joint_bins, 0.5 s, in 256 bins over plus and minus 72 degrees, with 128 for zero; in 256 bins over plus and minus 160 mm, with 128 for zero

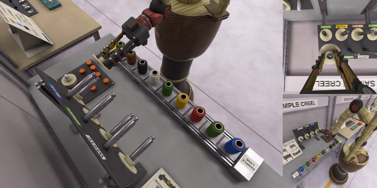R joints -36 1 50 113 22 -59 -7, 576 289 375, 92 27 -29, -29 96 -3, 36. Torso joints 440. Base. Camera 617 723 820, -19 -47 -86, -91 41 -2

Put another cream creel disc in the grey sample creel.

124 130 130 125 131 122 130 43 128 128 128 128
